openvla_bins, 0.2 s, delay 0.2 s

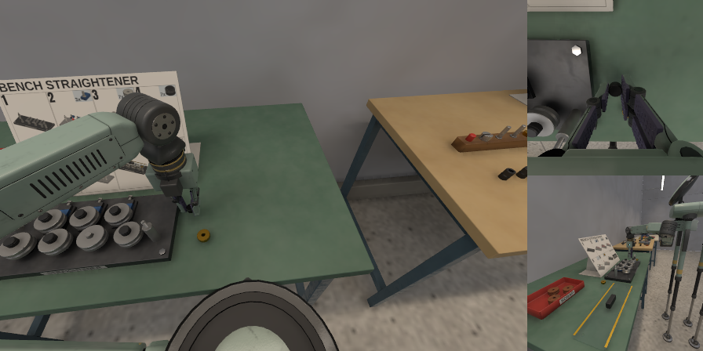R -180 73 529, 0 66 75, 99 -9 8, 19. Base. Head -7 49. Camera 496, 0 -66 -75

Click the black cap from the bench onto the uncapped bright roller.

95 126 116 128 128 128 20 128 128 128 128 128
